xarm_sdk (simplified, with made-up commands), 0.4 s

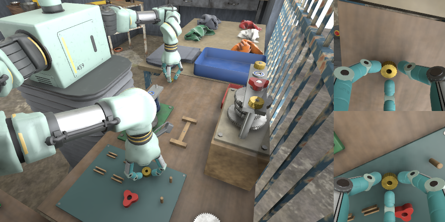R 456 -240 29, 0 0 -100, 55 -84 0, 31, tips 0 -23 146, 21 12 146, -21 12 146. L 335 279 21, 0 -1 -100, 79 62 0, 31, tips 0 24 146, 20 -12 146, -20 -12 146. Base. Camera 620 -465 494, -29 69 -66, 93 37 -2
right.set_servo_cartesian([456.3, -239.9, 29.0, -180.0, -0.1, 33.2])
right.set_gripper_position(187)
right.move_thumb(0.0, -23.2, 146.2)
right.move_index(20.7, 12.0, 146.3)
right.move_middle(-20.6, 12.2, 146.1)
left.set_servo_cartesian([334.7, 278.5, 21.3, -179.9, 0.3, 128.2])
left.set_gripper_position(185)
left.move_thumb(0.0, 23.7, 146.1)
left.move_index(20.4, -11.6, 146.0)
left.move_middle(-20.2, -11.6, 146.2)
base.move(0.0, 0.0, 0.0)

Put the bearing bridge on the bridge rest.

right.set_servo_cartesian([438.2, -241.1, 74.0, -180.0, 0.0, 4.3])
right.set_gripper_position(255)
right.move_thumb(0.0, -29.3, 146.1)
right.move_index(25.2, 14.7, 146.3)
right.move_middle(-26.2, 15.1, 146.1)
left.set_servo_cartesian([335.6, 245.3, 75.9, -179.8, 0.4, 121.9])
left.set_gripper_position(460)
left.move_thumb(0.0, 46.4, 146.2)
left.move_index(40.9, -23.1, 146.0)
left.move_middle(-40.8, -23.1, 146.2)
base.move(0.0, 0.2, 0.0)
